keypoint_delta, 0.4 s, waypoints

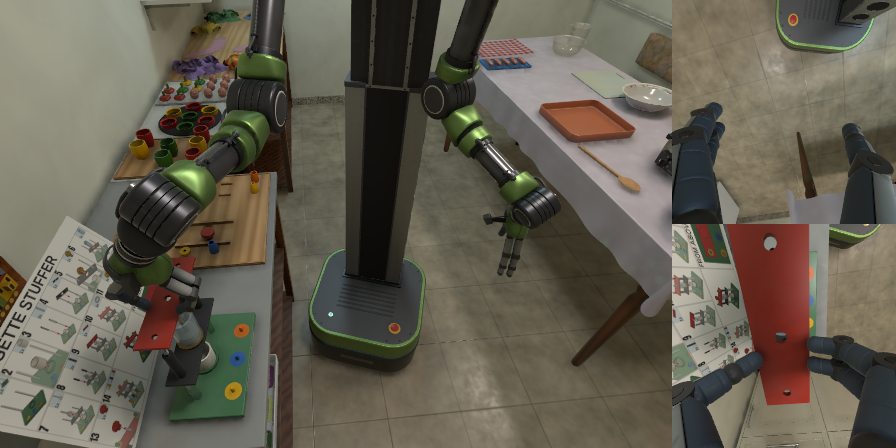R -305 544 351, 0 100 0, 100 0 5, 43, tips 0 -30 129, 12 30 131, -12 30 131. L 455 785 679, 0 100 0, 25 0 97, 126, tips 0 75 145, 12 -74 147, -12 -74 147. Base. Camera 809, -1 70 71, 100 2 0

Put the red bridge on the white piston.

R500504499514499502485499500t500528481i500476488m500477490 L500500500
